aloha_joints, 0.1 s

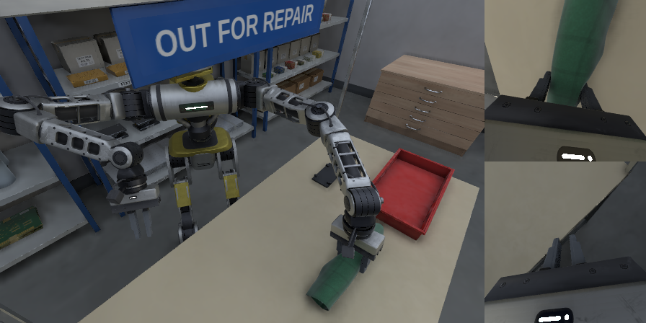R joints 118 50 -119 122 -106 66 -104, 465 -189 120, 47 0 -88, 0 -100 0, 18. L joints 96 30 -115 44 102 -72 -48, 633 340 55, 16 10 -98, -86 -48 -19, 51. Torso joints 331. Base. Camera 880 -18 668, -75 17 -64, 23 97 0
[1.683, 0.522, -1.999, 0.766, 1.775, -1.251, -0.836, 0.47, 2.065, 0.867, -2.077, 2.132, -1.854, 1.148, -1.816, 0.17, 0.331, 0.000, 0.000, 0.000]

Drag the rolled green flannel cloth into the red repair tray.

[1.698, 0.527, -2.000, 0.785, 1.770, -1.256, -0.824, 0.38, 2.066, 0.871, -2.078, 2.137, -1.857, 1.148, -1.814, 0.17, 0.332, 0.000, 0.000, 0.000]
